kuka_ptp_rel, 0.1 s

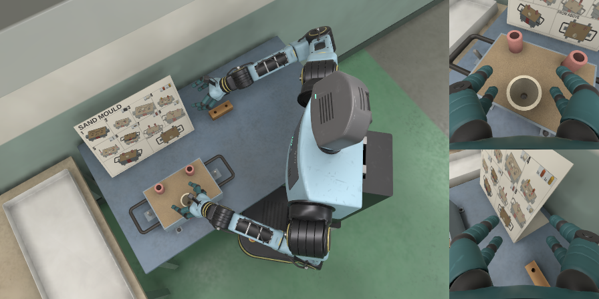R joints -21 61 -10 123 16 -35 133, 479 -296 1082, 78 14 -61, 18 -98 0, 72, tips 19 -44 131, 19 44 131, -19 44 131, -19 -44 131. L joints -20 3 -13 113 12 -43 73, 457 102 1006, 71 -32 -63, -42 -91 0, 91, tips 18 54 131, 19 -53 131, -19 -51 132, -19 51 132. Torso joints 936. Base. Camera 267 363 2324, 5 -34 -94, -99 -15 0

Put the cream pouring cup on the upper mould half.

R: GRIP(72.1)
L: GRIP(91.7)
